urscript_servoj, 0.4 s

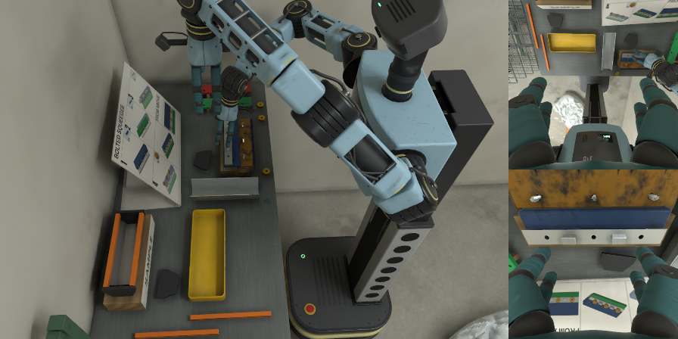R joints 75 65 -92 113 -112 71 142, 470 -269 103, 21 -1 -98, 0 100 -1, 105, tips 19 -60 131, 19 61 131, -19 60 131, -19 -59 131. L joints 137 -6 -112 34 -41 115 -48, 475 17 544, 0 0 -100, 0 -100 0, 112, tips 19 66 131, 19 -66 131, -19 -66 131, -19 66 131. Torso joints 788. Base. Camera 417 683 1125, -4 -60 -80, -100 5 1
servoj([1.3038, 1.1361, -1.6006, 1.9716, -1.9602, 1.2366, 2.4718]) # right
rq_move(16) # right
set_thumb([0.019, -0.060, 0.131]) # right
set_index([0.019, 0.061, 0.131]) # right
set_middle([-0.019, 0.060, 0.131]) # right
set_ring([-0.019, -0.059, 0.131]) # right
servoj([2.3984, -0.1078, -1.9588, 0.5884, -0.7206, 2.0113, -0.8451]) # left
rq_move(0) # left
set_thumb([0.019, 0.066, 0.131]) # left
set_index([0.019, -0.066, 0.131]) # left
set_middle([-0.019, -0.066, 0.131]) # left
set_ring([-0.019, 0.066, 0.131]) # left
set_torso([0.788])
set_base([0.000, 0.000, 0.0000])

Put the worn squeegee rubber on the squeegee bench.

servoj([1.3184, 1.1402, -1.5866, 1.9800, -1.9412, 1.2608, 2.4669]) # right
set_index([0.019, 0.061, 0.132]) # right
set_base([0.000, 0.000, 0.0001])
